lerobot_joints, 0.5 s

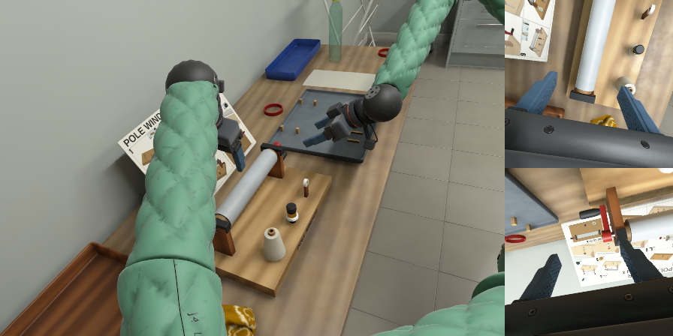R joints 121 27 -115 132 -135 69 -74, 669 48 170, 79 22 -58, -27 96 0, 80. L joints 133 67 -114 114 113 -81 -30, 682 360 281, 17 -22 -96, -96 -27 -11, 82. Torso joints 523. Base. Camera 183 702 732, 59 -50 -63, -72 -68 -13
{"right_j1.pos": 121.0, "right_j2.pos": 27.0, "right_j3.pos": -115.2, "right_j4.pos": 132.1, "right_j5.pos": -135.4, "right_j6.pos": 68.5, "right_j7.pos": -74.1, "right_grip.pos": 72, "left_j1.pos": 132.5, "left_j2.pos": 66.7, "left_j3.pos": -114.3, "left_j4.pos": 113.5, "left_j5.pos": 112.5, "left_j6.pos": -81.4, "left_j7.pos": -30.4, "left_grip.pos": 75, "t1.pos": 523.3, "forward.pos": 0.0, "left.pos": 0.0, "turn_left.pos": 0.0}

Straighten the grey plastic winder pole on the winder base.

{"done": true}
